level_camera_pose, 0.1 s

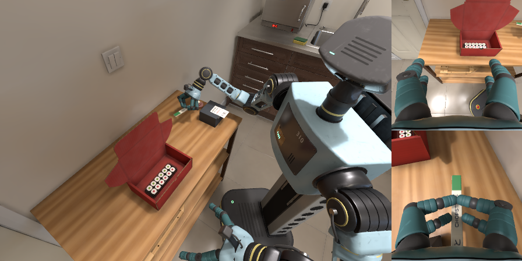R -54 688 752, -52 72 -46, -68 -2 74, 0, tips 19 -6 109, 19 7 108, -19 16 109, -19 -16 109. L 29 522 112, -67 60 44, 55 0 83, 112, tips 19 66 131, 19 -66 131, -19 -66 131, -19 66 131. Base. Camera 789, 1 75 66, 100 -2 0
R486672438448572454432498574000t500500500i500500500m500500500r500500500 L507631278433560544555500583112t500500500i500500500m500500500r500500500 B500500500

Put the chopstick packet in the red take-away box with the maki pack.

R492668420451572450428499569000t500501499i500498499m500497499r500503499
